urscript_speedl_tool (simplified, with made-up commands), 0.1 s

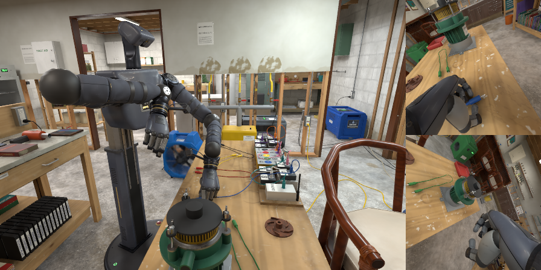R -166 280 688, -32 94 -12, 34 0 -94, 7, tips 18 31 107, 18 64 108, 7 43 74, -10 40 66, -21 39 60. L -26 536 803, -27 96 -2, -10 0 99, 11, tips 18 -29 106, 18 -66 108, 6 -44 74, -10 -40 66, -21 -39 59. Base. Camera 532, -1 30 96, 100 3 0

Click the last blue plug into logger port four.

right: speedl(in_tool([0.000, 0.000, 0.000, 0.00, 0.00, 0.00]), a=5)
right: rq_move(235)
right: set_thumb([0.000, 0.000, 0.000])
right: set_index([0.000, 0.000, 0.000])
right: set_middle([0.000, 0.000, 0.000])
right: set_ring([0.000, 0.000, 0.000])
right: set_little([0.000, 0.000, 0.000])
left: speedl(in_tool([0.000, 0.000, 0.000, 0.00, 0.00, 0.00]), a=5)
left: rq_move(228)
left: set_thumb([0.000, -0.021, -0.001])
left: set_index([0.000, 0.021, -0.001])
left: set_middle([0.000, 0.000, 0.000])
left: set_ring([0.000, 0.000, 0.000])
left: set_little([0.000, 0.000, 0.000])
set_base([0.000, 0.000, 0.00])
